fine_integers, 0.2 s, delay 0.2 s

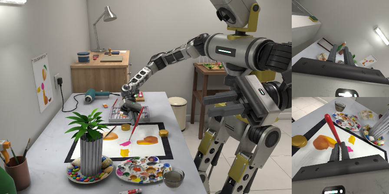R 456 -175 81, 12 85 -51, 87 16 46, 8. L 497 396 386, 96 -28 -10, -20 -86 47, 22. Base. Camera 812 762 572, -38 -86 -34, -91 40 0
45619,-17470,8107,-13059,-20394,-12500,811,49683,39590,38627,19988,2135,16903,2188,0,0,0

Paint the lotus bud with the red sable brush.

48035,-17085,8112,-13058,-20391,-12494,22,49695,39599,38622,19989,2137,16902,2188,0,2,3
